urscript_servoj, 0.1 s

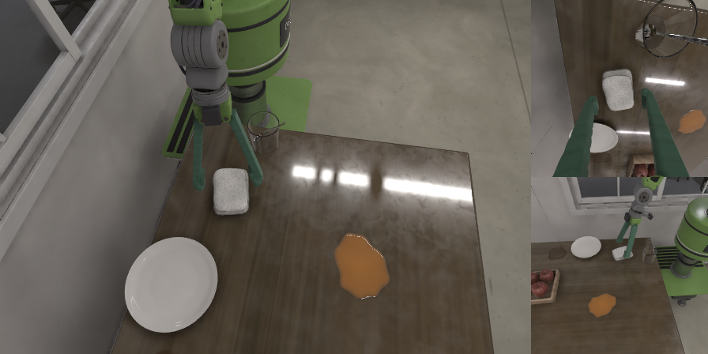R joints 83 36 117 10 12 -17, 155 -568 68, 7 -26 -96, 97 26 0, 112. Torso joints 115. Camera 345 -920 742, -13 48 -87, 98 19 -5
servoj([1.4410, 0.6325, 2.0356, 0.1716, 0.2035, -0.2953])
rq_move(51)
set_torso([0.115])

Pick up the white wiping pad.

servoj([1.4401, 0.6691, 2.0354, 0.2007, 0.1661, -0.3211])
rq_move(57)
